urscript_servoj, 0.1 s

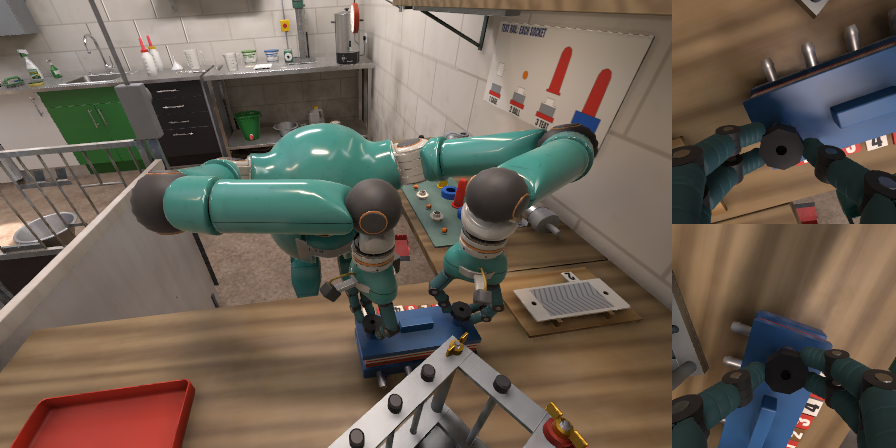R joints 139 39 -84 86 -68 89 56, 489 36 104, 1 1 -100, -93 -36 -2, 26, tips 0 -22 145, 12 20 147, -12 22 147. L joints 130 74 -80 106 -69 95 -53, 487 195 103, -1 1 -100, -40 -92 0, 27, tips 0 22 145, 12 -22 147, -12 -21 147. Torso joints 354. Base. Camera 797 -46 552, -80 8 -60, 13 99 -5
servoj([2.4278, 0.6824, -1.4598, 1.5081, -1.1833, 1.5569, 0.9700]) # right
rq_move(202) # right
set_thumb([0.000, -0.022, 0.145]) # right
set_index([0.012, 0.020, 0.147]) # right
set_middle([-0.012, 0.022, 0.147]) # right
servoj([2.2772, 1.2997, -1.3969, 1.8467, -1.2111, 1.6602, -0.9184]) # left
rq_move(201) # left
set_thumb([0.000, 0.022, 0.145]) # left
set_index([0.012, -0.022, 0.147]) # left
set_middle([-0.012, -0.021, 0.147]) # left
set_torso([0.354])
set_base([0.000, 0.000, 0.0000])

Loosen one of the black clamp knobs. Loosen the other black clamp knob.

servoj([2.3823, 0.6794, -1.3920, 1.5107, -1.2241, 1.5938, 0.4653]) # right
rq_move(232) # right
set_thumb([0.000, -0.012, 0.142]) # right
set_index([0.012, 0.014, 0.145]) # right
set_middle([-0.012, 0.013, 0.144]) # right
servoj([2.3110, 1.3019, -1.4435, 1.8483, -1.2024, 1.6379, -0.4091]) # left
rq_move(231) # left
set_thumb([0.000, 0.012, 0.142]) # left
set_index([0.012, -0.014, 0.144]) # left
set_middle([-0.012, -0.012, 0.145]) # left
